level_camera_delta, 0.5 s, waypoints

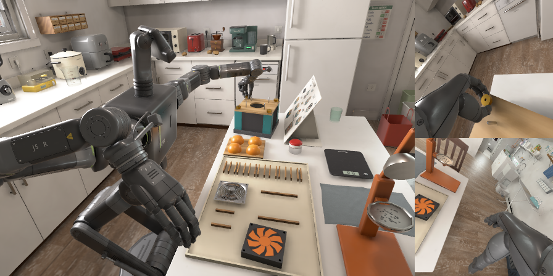R -95 384 372, 0 100 0, 85 0 -53, 96, tips 15 -12 123, 21 106 124, 4 106 125, -13 107 122, -28 104 102. L 218 533 1513, 0 100 1, 41 0 -91, 19, tips 15 -29 124, 24 -65 125, 6 -63 125, -10 -43 56, -22 -42 51. Base. Camera 1452, -3 47 88, 100 6 0

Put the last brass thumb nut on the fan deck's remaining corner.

R500500500 L499500501500547500485t502487496i498509497m500504498r500500500l500500500 B500500500
